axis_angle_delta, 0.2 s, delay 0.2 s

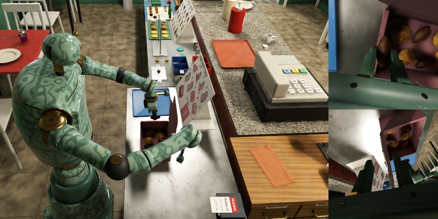R 566 -205 1063, -7 57 -82, -99 4 11, 35. L 483 122 938, 15 -1 -99, -4 -100 0, 23. Base. Camera 384 -1093 2045, 9 75 -66, 99 -10 3

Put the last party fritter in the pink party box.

right position: 0.0 0.0 0.0
left position: -0.9 -9.3 -0.5; rotation: -0.67 -0.20 -0.72 0.7; gripper: 2.1
base: 0.0 0.0 0.0
